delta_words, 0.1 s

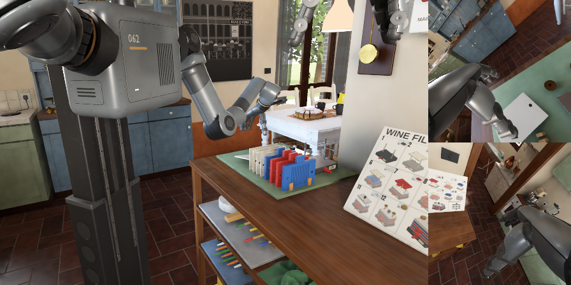R 172 -22 401, 0 100 0, 90 0 -43, 96, tips 17 -13 122, 29 106 123, 6 107 125, -18 107 121. L 188 347 1274, -4 100 -3, 53 -1 -85, 96, tips 17 17 119, 30 -110 121, 6 -112 122, -18 -111 119. Base. Camera 499, -1 30 95, 100 3 0

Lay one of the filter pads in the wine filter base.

R right 0 L left 8 down 15 near 15 tipnear 6 ccw 11 tipleft 4t500500500i500501500m500500500r500500501 B500500500
